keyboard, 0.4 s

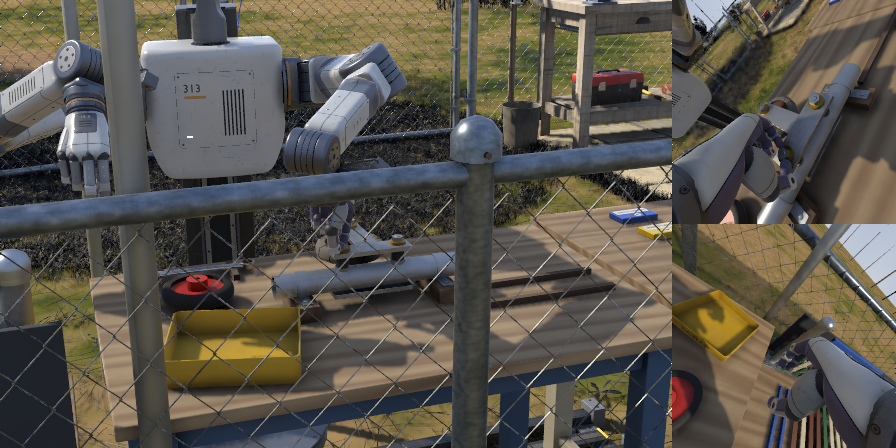R -378 429 1443, 0 100 0, 17 0 -99, 48, tips 15 15 124, 24 78 125, 6 79 125, -10 40 66, -21 39 60. L -6 552 1525, 0 100 -1, -23 -1 -97, 10, tips 17 -30 105, 18 -65 108, 6 -44 74, -10 -40 66, -21 -39 60. Base. Camera 651, -1 31 95, 100 2 0

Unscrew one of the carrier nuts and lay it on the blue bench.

L> r4 z2 thumb 1 1 1
